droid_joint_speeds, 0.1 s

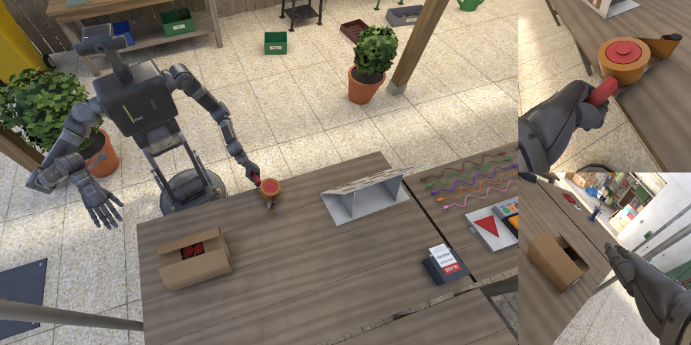R joints 50 58 -26 124 54 -85 36, 470 -269 364, 24 4 -97, 96 14 24, 30, tips 55 104 74, 27 143 97, 4 153 102, -17 142 102, -40 124 84. L joints 1 26 -8 102 6 -70 93, 453 319 3, 34 -39 -85, -41 -88 24, 0, tips 23 -63 109, 20 -72 128, 5 -30 86, -8 -24 79, -19 -30 93. Torso joints 378. Base. Camera 1150 26 1281, -48 24 -84, 51 86 -5

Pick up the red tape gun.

[0.00, 0.00, 0.00, 0.00, 0.00, 0.00, 0.00, 0.69, 0.000, 0.000, 0.000, 0.000, 0.000, 0.000, 0.000, 0.000, 0.000, 0.000, 0.000, 0.000, 0.000, 0.000, 0.000, 0.12, 0.23, 0.01, 0.45, 0.23, -0.52, 0.07, 1.00, 0.000, 0.000, 0.000, 0.000, 0.000, 0.000, 0.000, 0.000, 0.000, 0.000, 0.000, 0.000, 0.000, 0.000, 0.000, 0.001, 0.000, 0.000, 0.00]
